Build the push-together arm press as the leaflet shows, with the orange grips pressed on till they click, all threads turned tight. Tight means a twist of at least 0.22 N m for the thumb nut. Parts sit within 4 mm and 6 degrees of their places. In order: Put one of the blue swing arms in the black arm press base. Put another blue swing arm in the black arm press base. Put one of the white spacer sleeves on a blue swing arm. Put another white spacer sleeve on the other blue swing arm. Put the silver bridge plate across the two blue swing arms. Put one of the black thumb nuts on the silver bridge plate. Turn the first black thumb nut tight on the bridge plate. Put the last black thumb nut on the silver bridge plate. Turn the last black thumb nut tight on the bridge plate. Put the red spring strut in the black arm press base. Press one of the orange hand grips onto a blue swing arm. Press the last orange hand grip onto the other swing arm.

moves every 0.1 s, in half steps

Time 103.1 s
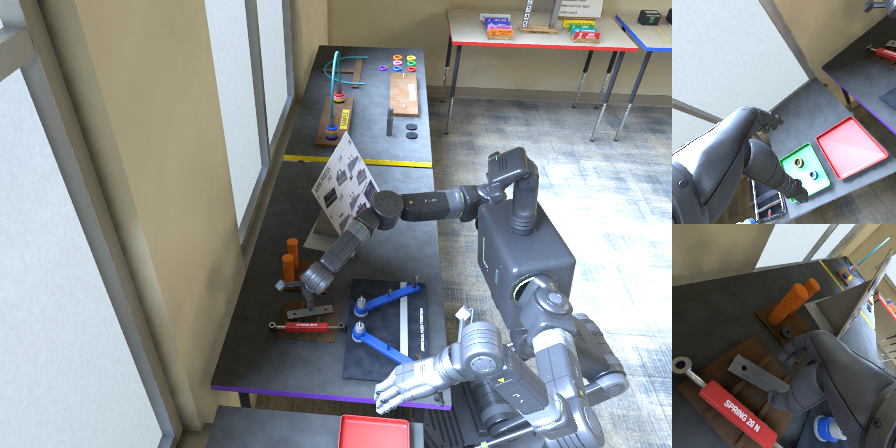C539 R480809536501600500481500598046t515516624i523577625m506577625r490540565l479539559e538744566 L536735401500600500599500489096t515512623i521394624m504394625r487393622l472396602e614741389

R501500503
hold
hold
hold
R503514502
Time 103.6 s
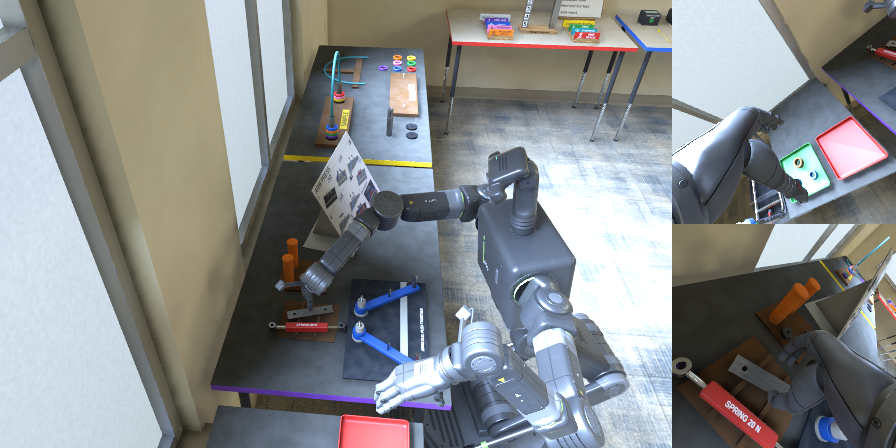C539 R479809536500600500481500598046t515516624i523577625m506577625r490540565l479539559e538744566 L536735401500600500599500489096t515512623i521394624m504394625r487393622l472396602e614741389

R506530501
R508546502e498536499
R505550503500498500500e500544500
R502544504e501544498
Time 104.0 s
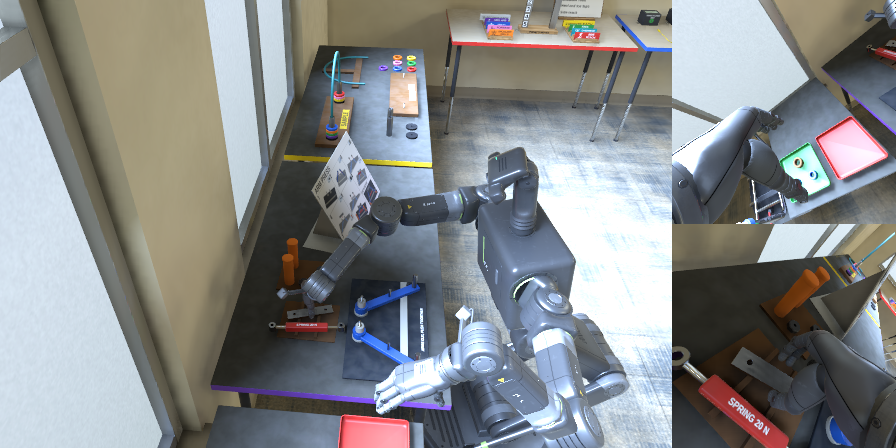C539 R480818536501600500481500598046t515516624i523577625m506577625r490540565l479539559e538750566 L536735401500600500599500489096t515512623i521394624m504394625r487393622l472396602e614741389

R501532503e503532495
R503516502e503518495
hold
hold
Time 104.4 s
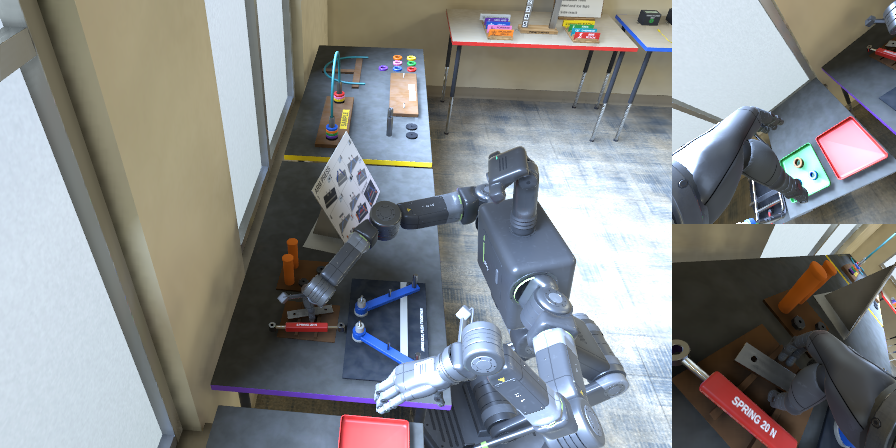C539 R480821536500600500481500598046t515516624i523577625m506577625r490540565l479539559e538754566 L536735401500600500599500489096t515512623i521394624m504394625r487393622l472396602e614741389

hold
hold
Rt500505500i500496500m500496500
hold
Ri500496500m500496500
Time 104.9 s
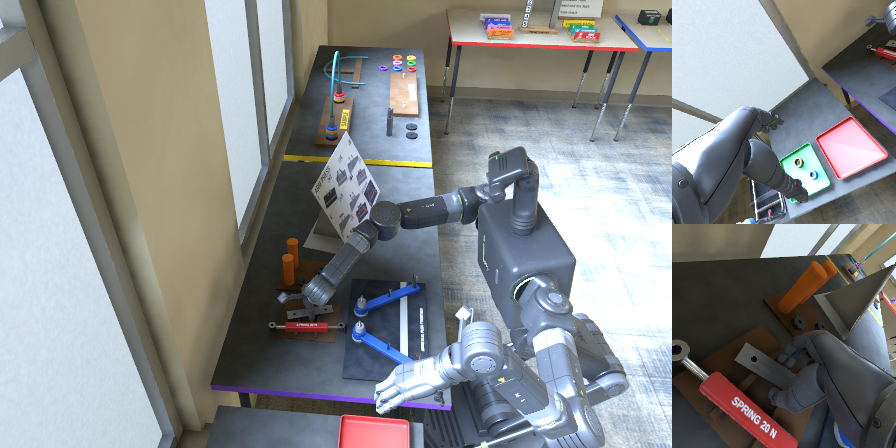C539 R480821536500600500481500598039t515520624i523574625m506574625r490540565l479539559e538754566 L536735401500600500599500489096t515512623i521394624m504394625r487393622l472396602e614741389

Rt500504500i500496500m500496500
Ri500496500m500496500
Rt500503500i500496500m500496500
Rt500504500i500496500m500496500
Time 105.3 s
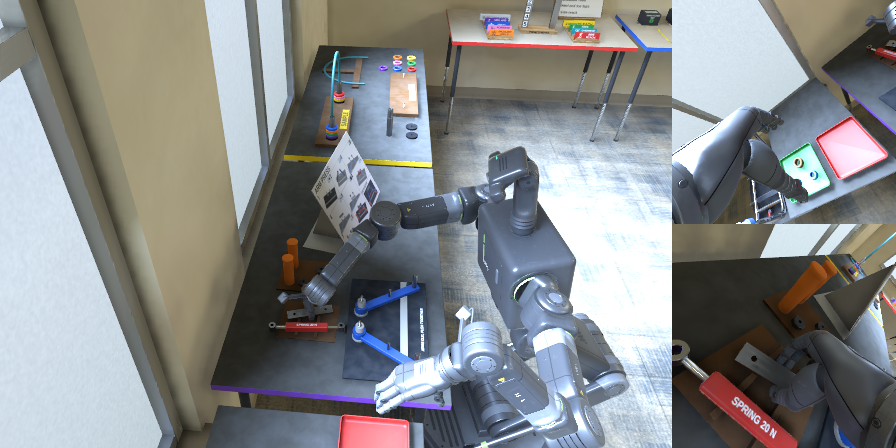C539 R480821536500600500481500598031t515523624i523569625m506569625r490540565l479539559e538754566 L536735401500600500599500489096t515512623i521394624m504394625r487393622l472396602e614741389

Ri500496500m500496500
Rt500499500i500496500m500499500
Rt500505499i500499500m500498499
Rt501513497i500497499m500496498r500501498l500500498
Rt501519495i499494498m500493497r500500497
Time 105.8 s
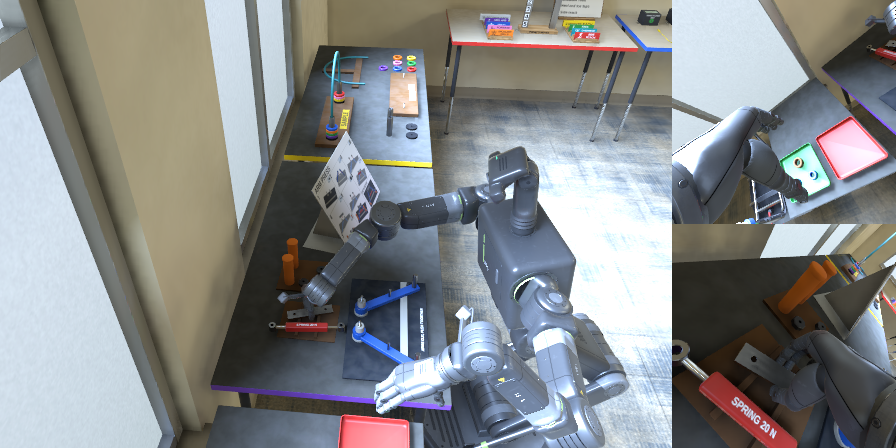C539 R480821536500600500481500598028t515524624i524568625m506568625r490540565l479539559e538754566 L536735401500600500599500489096t515512623i521394624m504394625r487393622l472396602e614741389

R502488501t501517496m500493498l501500497
R502472501i499492498m500492498r500500497
R506448501499496502500r500500497l501501497
R514432499499488502500
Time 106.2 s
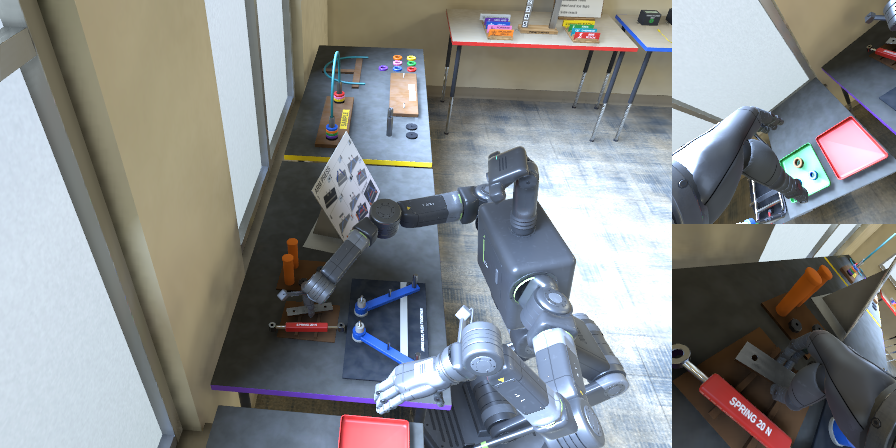C539 R480817536500600500480500598027t515526624i523568625m506568625r491540561l480539556e538751568 L536735401500600500599500489096t515512623i521394624m504394625r487393622l472396602e614741389

R529426494500474500500r499500497l500500498
R546434490500460500500l500500498
R557446487500448500500e499448560
R565458485500440500500r500501498l500501498e503452560
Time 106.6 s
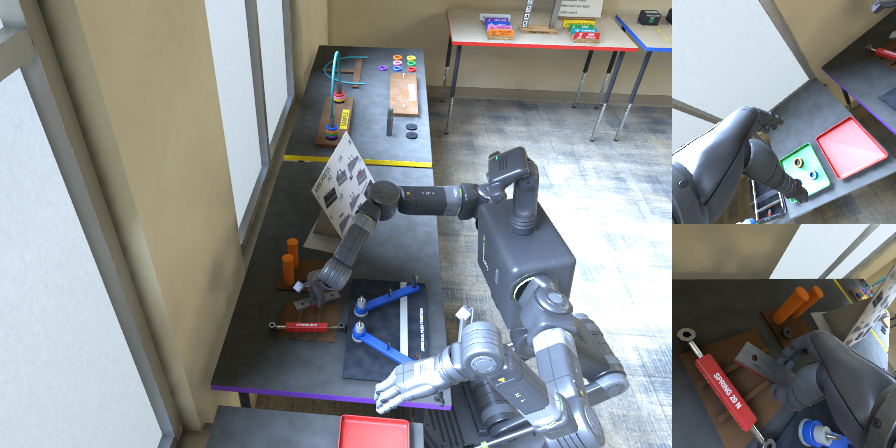C539 R488805534499600500457500590027t515526624i523568625m506568625r490540558l479540553e537741579 L536735401500600500599500489096t515512623i521394624m504394625r487393622l472396602e614741389

R570466484501436498500e506458555
R573470483501434498500e508462552
R573474483501434498500
R571474482498434499500m500491497r500501499l500501499
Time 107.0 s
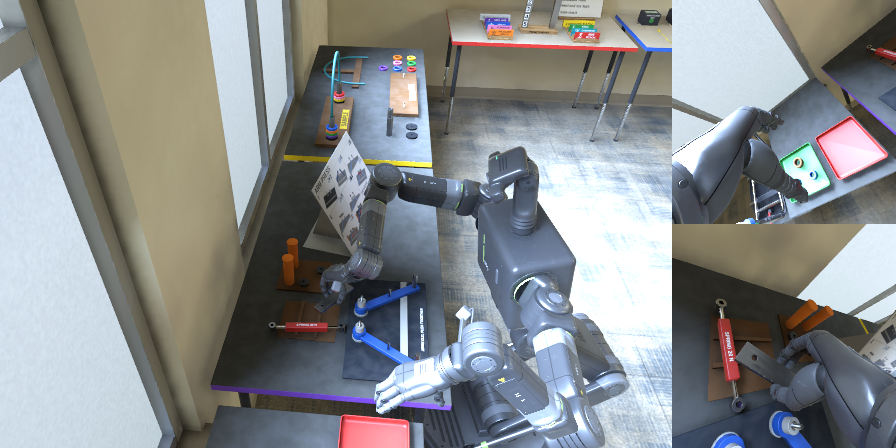C539 R501799531500600501423499564027t515526624i523568625m506568625r490541557l479540552e539734589 L537735401500600500599500489096t515512623i521394624m504394625r487393622l472396602e614741389

R571474482498434499500
R569476483500436500500
R562488486501444498500r499502499e510484530
R551502489501454498500
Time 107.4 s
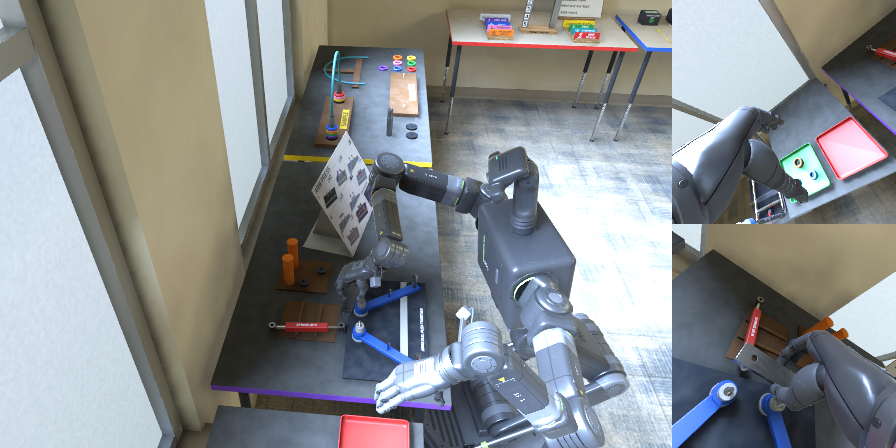C539 R514795527499600500404499527027t515525624i523568625m507567625r490542556l478541551e541730598 L537735401500600500599500489096t515512623i521394624m504394625r487393622l472396602e614741389

R537520492501466498500
R523534497500480500500
R513534498498490499500
R504520500
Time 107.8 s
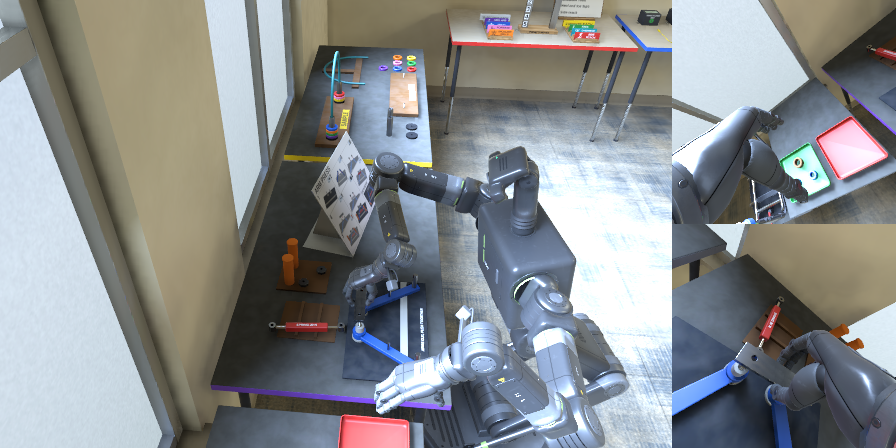C539 R519801526500600501401500510027t515525624i523568625m507567625r489543556l478541551e541732600 L536735401500600500599500489096t515512623i521394624m504394625r487393622l472396602e614741389

hold
hold
hold
R502502501503500499500
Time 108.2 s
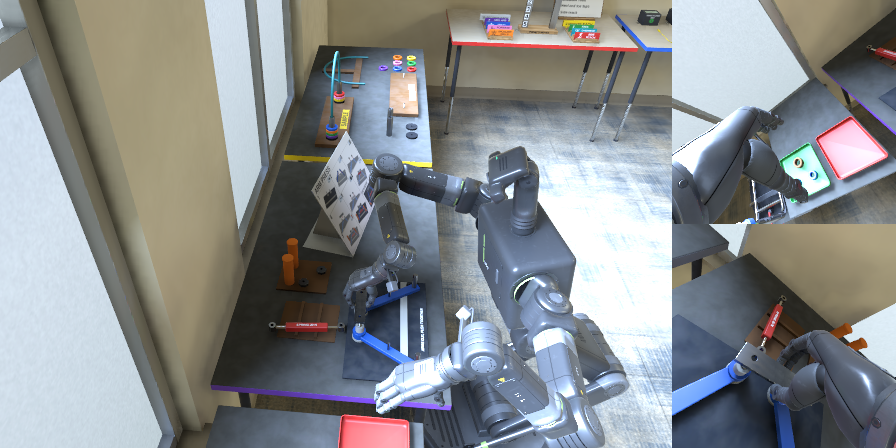C539 R519802525500600500400500510027t515525624i523568625m507567625r489543556l478541551e541733600 L536735401500600500599500489096t515512623i521394624m504394625r487393622l472396602e614741389

R503506499504500500500
R503512499
R502512501
R501514503
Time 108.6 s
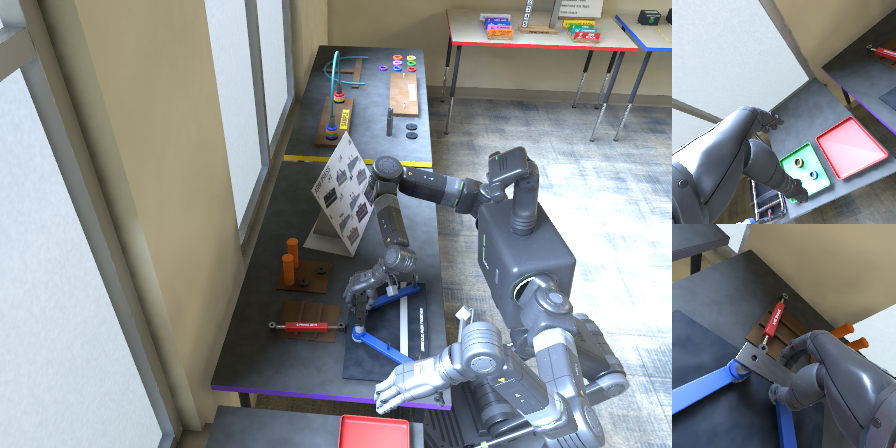C539 R519804525500600502400500510027t515525624i523568625m507567625r489543556l478541551e540734598 L536735401500600500599500489096t515512623i521394624m504394625r487393622l472396602e614741389

R502512501 L502496504
Rt502516496
hold
hold
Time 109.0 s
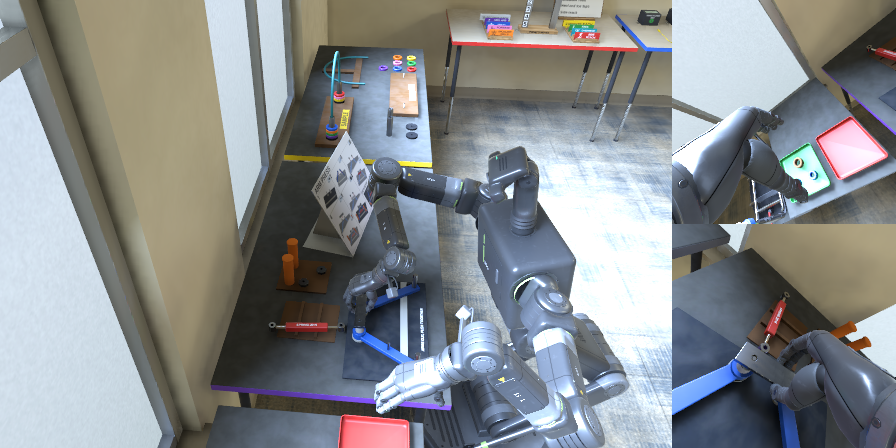C539 R519806525500600502400500510027t516525624i523567625m507567625r489543556l478541551e540735598 L536735401500600500599500489096t515512623i521394624m504394625r487393622l472396602e614741389

R501504503
R501512503
R501516503e498504492
R501514503
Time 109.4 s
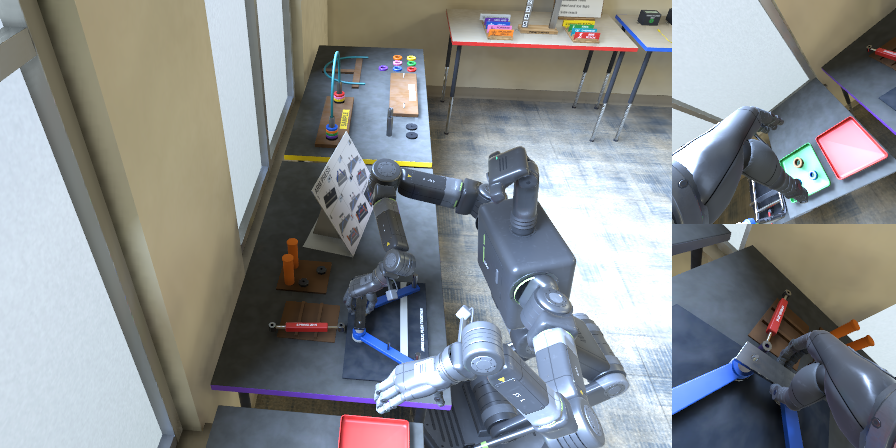C539 R519808525500600502400500510027t516525624i523567625m507567625r489543556l478541551e539736598 L536735401500600500599500489096t515512623i521394624m504394625r487393622l472396602e614741389

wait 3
R502500501
hold
Rt501508498i500496499m499496498
Rt500499500i500499500m500499500
Ri500501500m500501500
Rt500499500i500502500m500502500
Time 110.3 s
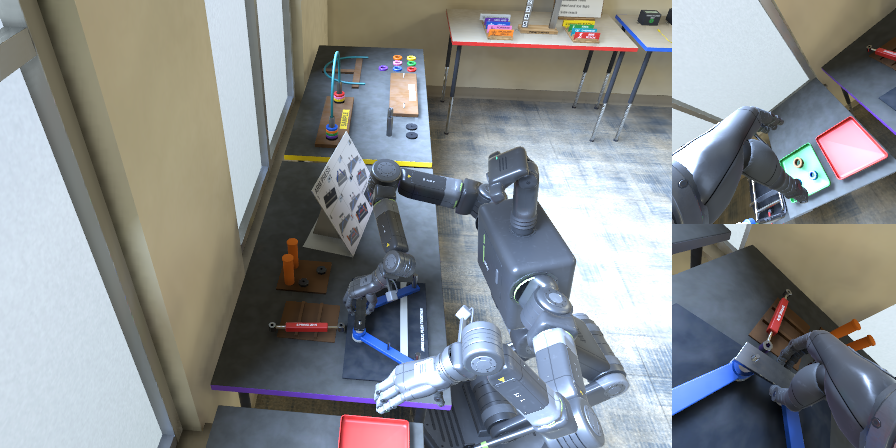C539 R519809525500600502400500510031t516523624i524569625m507569625r489543556l478541551e539736597 L536735401500600500599500489096t515512623i521394624m504394625r487393622l472396602e614741389

Rt500499500i500503500m500503500
Rt500498500i500503500m500503500
R501488503t500492500i500508500m500509500r500498504l500500502
R501472503t500493500l500499503
R500454504r500498507l501498506
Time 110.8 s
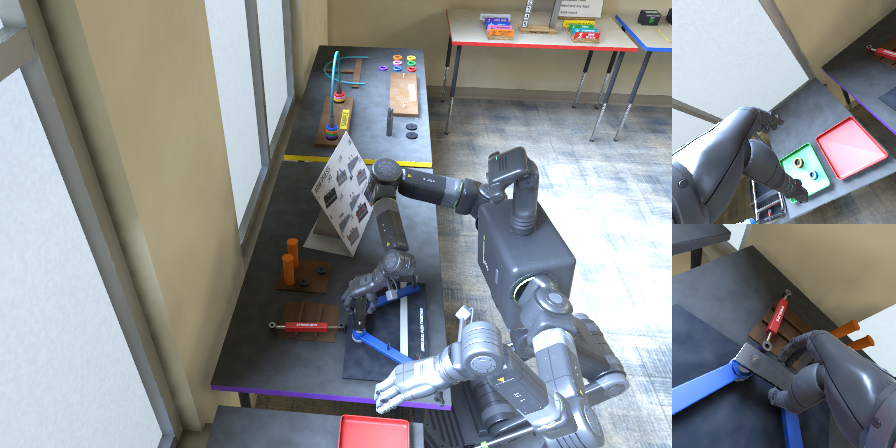C539 R519807525500600502400500510044t516517624i524576625m507577625r490541558l478541553e540736598 L536735401500600500599500489096t515512623i521394624m504394625r487393622l472396602e614741389

R500442507500498500500i500502500r500500504
R492444525500492500500r500500504l500500503
R480454549500484500500l500500502e525474567
R463472576498476499500t499500500r500500502e537490597
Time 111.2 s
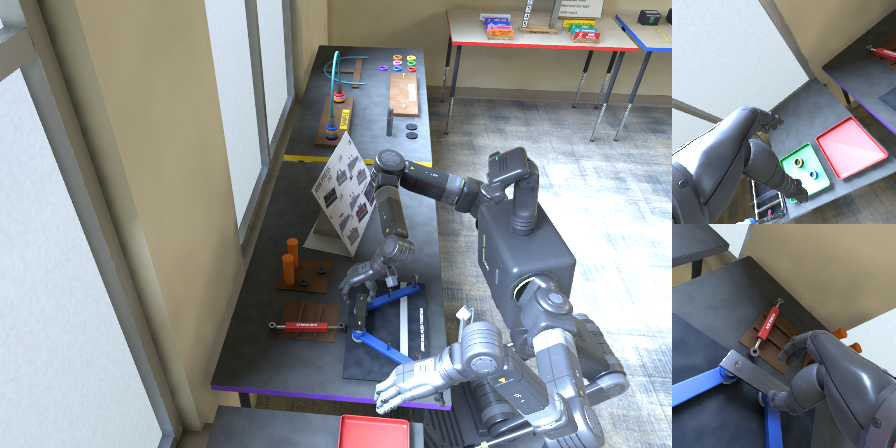C539 R517797529500600502400500505048t516515624i524578625m507578625r490541564l478540558e543730605 L537735401500600500599500489096t515512623i521394624m504394625r487393622l472396602e614741389

R455490594498468499500r500500502e549506616
R450502606497464501500l501500501e560516618
R448508609499462502500r500499501
R448510609499464502500
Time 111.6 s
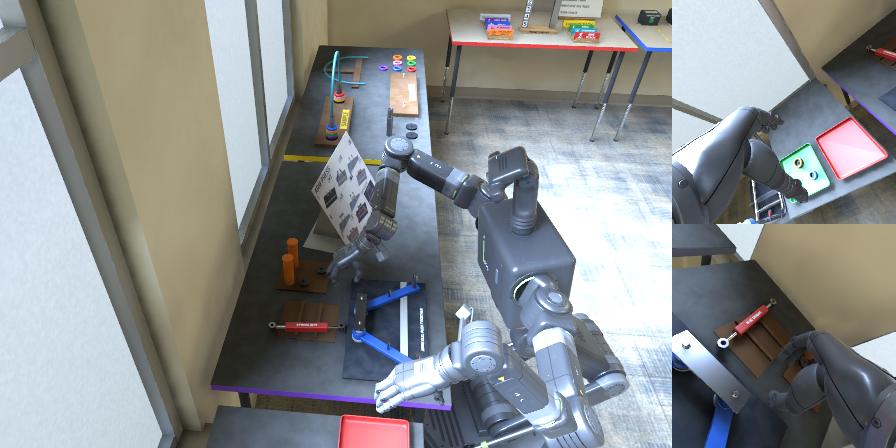C539 R508797548500600501402500482048t515515624i524578625m506578625r490541566l479539559e553732627 L536735402500600500599500489096t515512623i521394624m504394625r487393622l472396602e614741389

R449512607500464500500
R448512609498464499500
R447512608497462501500e556520557
R449520604499464502500e542516539
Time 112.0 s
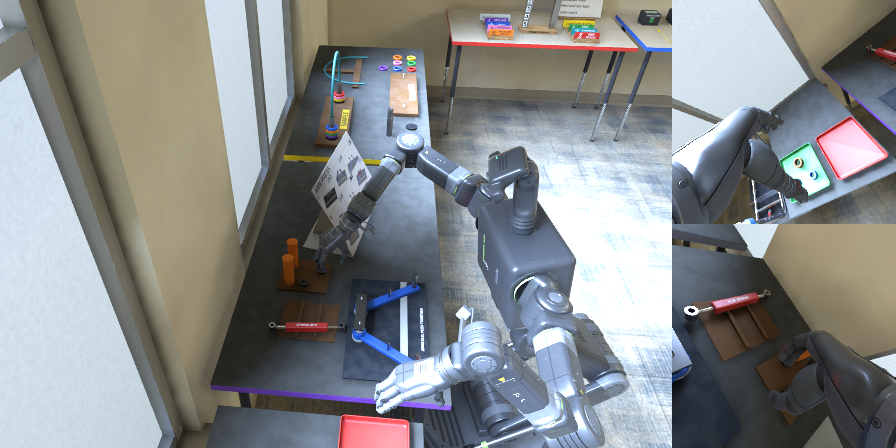C539 R497800569501600500409501459048t515515624i524578625m506578625r490540566l479539559e565738642 L536735401500600500599500489096t515512623i521394624m504394625r487393622l472396602e614741389

R454528596499466502500
R464538574500474500500
R478544548500484500500
R491536523502492501500
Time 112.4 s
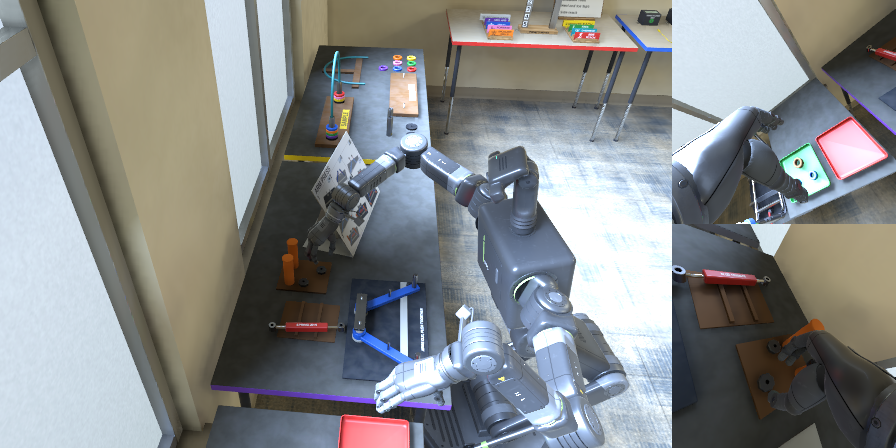C539 R490807583501600500417500444048t515515624i524578625m506578625r490540566l479539559e569742645 L536735402500600500599500489096t515512623i521394624m504394625r487393622l472396602e614741389

R499518509
hold
R503498499
hold
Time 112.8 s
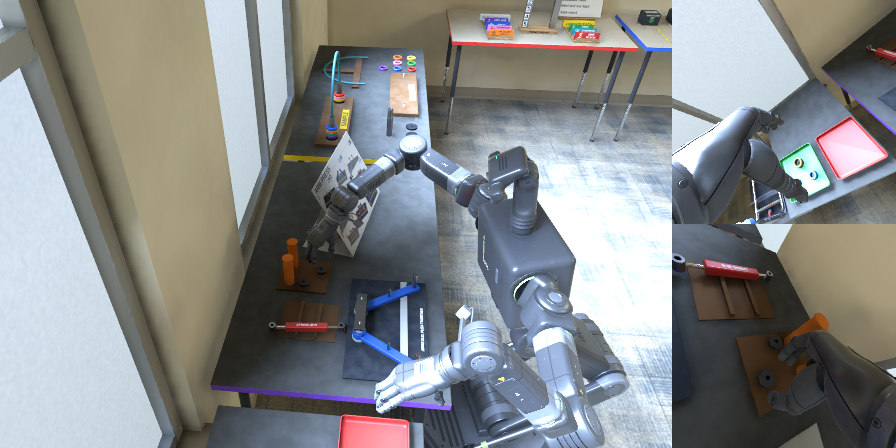C539 R489809584500600500418500443048t515515624i524578625m506578625r490540566l479539559e569743645 L537735402500600500599500489096t515512623i521394624m504394625r487393622l472396602e614741389

hold
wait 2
R501498498
hold
hold
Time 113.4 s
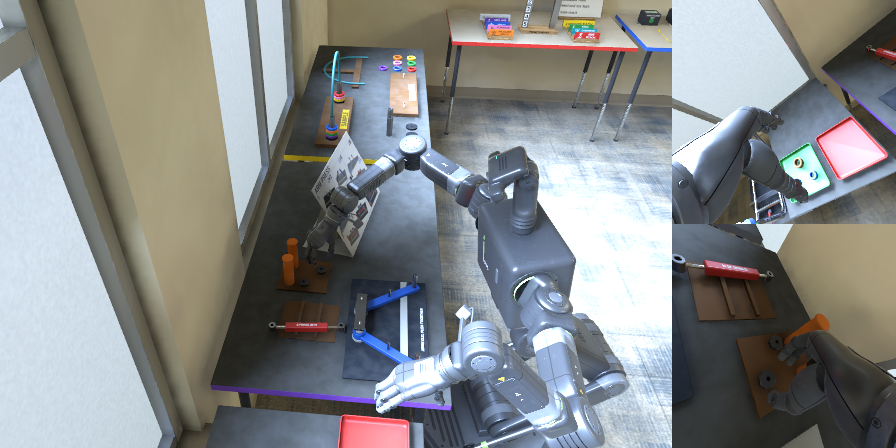C539 R489809584500600500418500443048t515515624i524578625m506578625r490540566l479539559e568743645 L536735402500600500599500489096t515512623i521394624m504394625r487393622l472396602e614741389

hold
R498514499
R495530497
R496548495
R499550497
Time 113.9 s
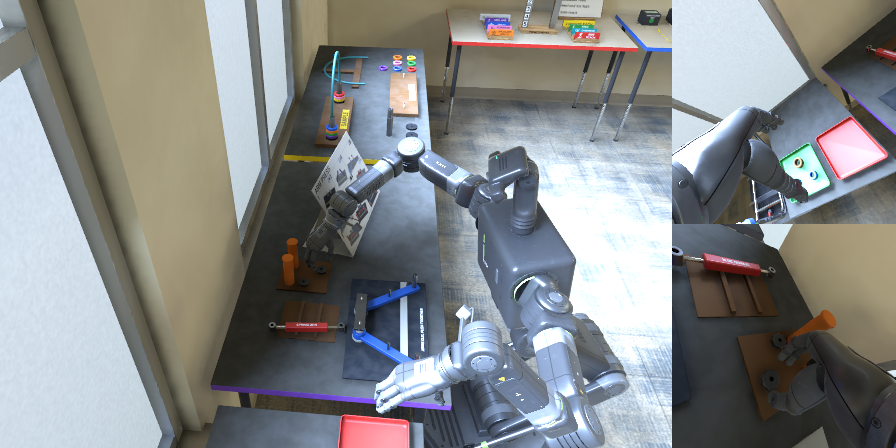C539 R488815583500600500418500443048t515515624i524578625m506578625r490540566l479539559e567745644 L536735402500600500599500489096t515512623i521394624m504394625r487393622l472396602e614741389

R500546500
R502532501499500502500e492508493
R502518501
hold
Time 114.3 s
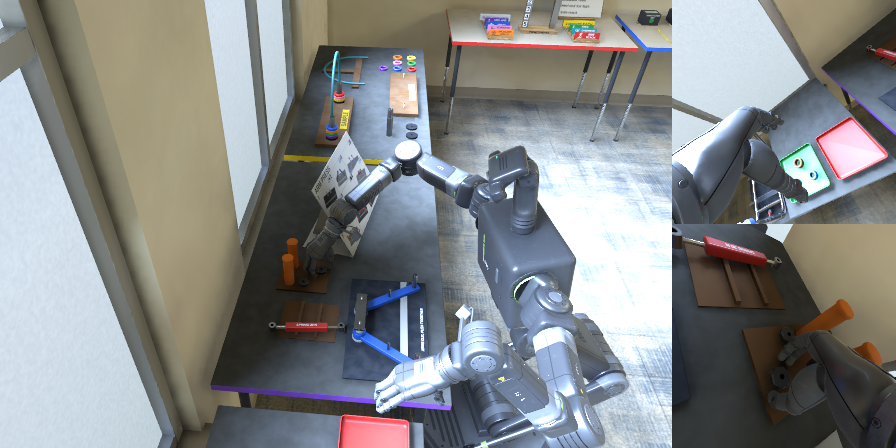C539 R488822583500600500418500443048t515515624i524578625m506578625r490540566l479539559e565747643 L536735402500600500599500489096t515512623i521394624m504394625r487393622l472396602e615741389

hold
hold
hold
Rt500505500i500495500m500495500
hold
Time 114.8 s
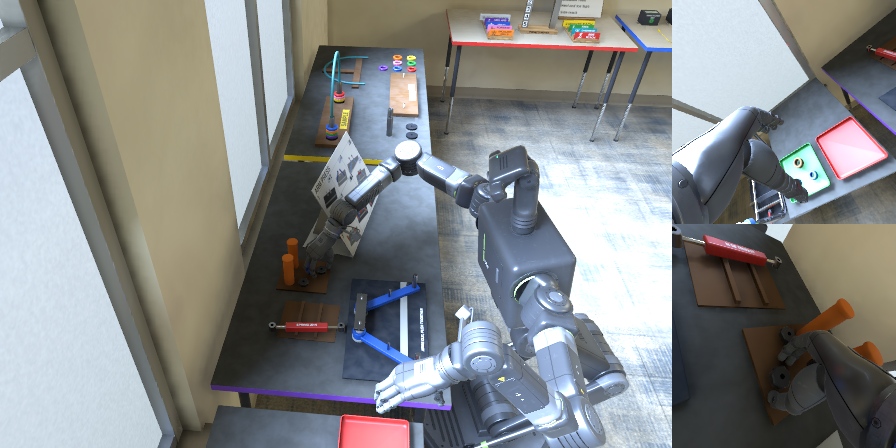C539 R488822583500600500418500443046t515516624i524577625m506577625r490540566l479539559e565747643 L536735402500600500599500489096t515512623i521394624m504394625r487393622l472396602e615741389

Rt500505500i500495500m500495500
Rt500504500i500496500m500495500
Rt500504500i500496500m500495500
Rt500504500i500496500m500495500
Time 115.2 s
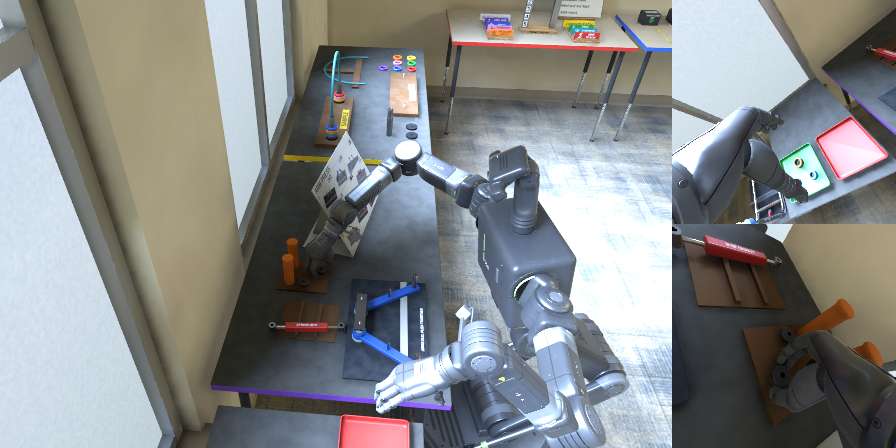C539 R488822583500600500418500443033t515522624i524570625m506570625r490540566l479539559e565747643 L536735402500600500599500489096t515512623i521394624m504394625r487393622l472396602e615741389

Rt500504500i500496500m500495500
Rt500504500i500496500m500495500
Rt500499500i500498500m500501500
Rt501507499i499498500m500498499
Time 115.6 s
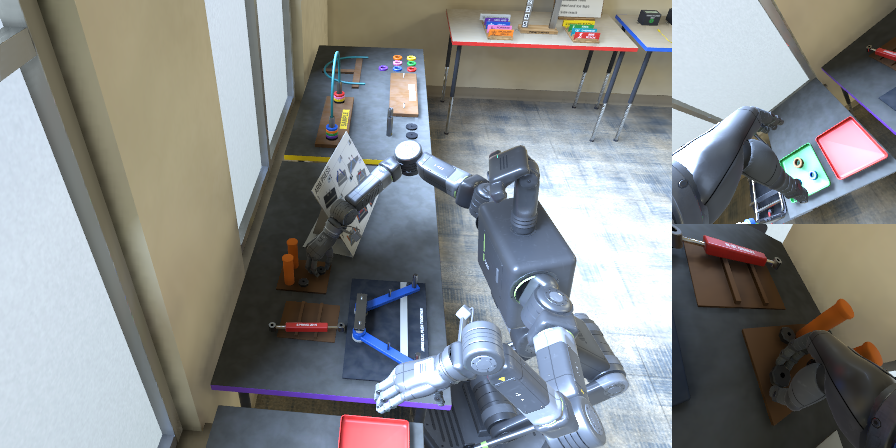C539 R488822583500600500418500443030t515522625i524567625m507568626r490540566l479539559e565747643 L536735402500600500599500489096t515512623i521394624m504394625r487393622l472396602e615741389

Rt501515496i499495498m500494497r500500497l500500498
R502498501t502520495i499492498m499491497
R502488501r500500497l501500497
R502468501i499490498m499490497r500500497
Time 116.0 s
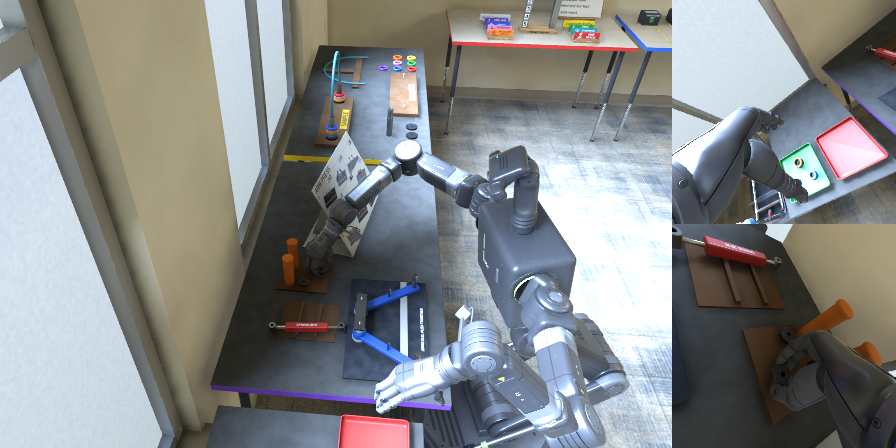C539 R488821583500600500418500443027t515525624i524567625m506567625r490540563l479539556e565747643 L536735402500600500599500489096t515512623i521394624m504394625r487393622l472396602e615741389

R506448494500494500500l501501498
R516432482500482500500t501518495m500491497r500500497l500500498
R527430463500468500500
R538438448500454500500r500501497l500500498
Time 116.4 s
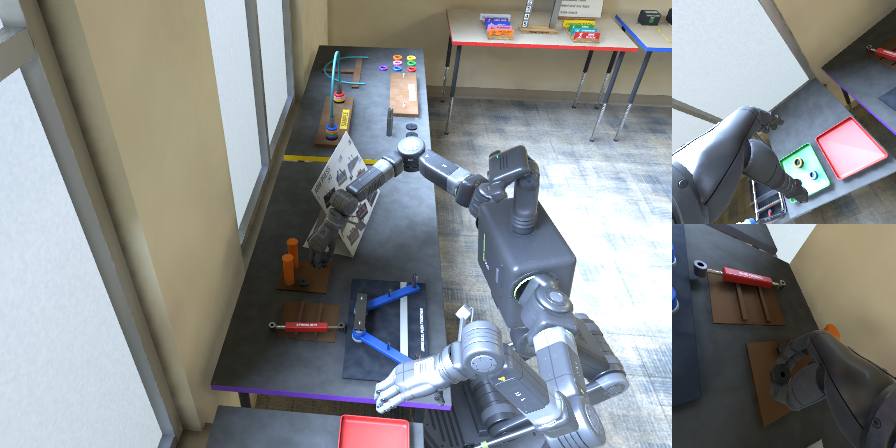C539 R491809579499600500427500432026t515525624i524567626m506567625r490540560l479540554e567744644 L537735402500600500599500489096t515512623i521394624m504394625r487393622l472396602e615741389

R546452435500442500500
R553462427500434500500e480494483
R556466422498430499500r500501498l500501498e474494477
R557466420500430500500
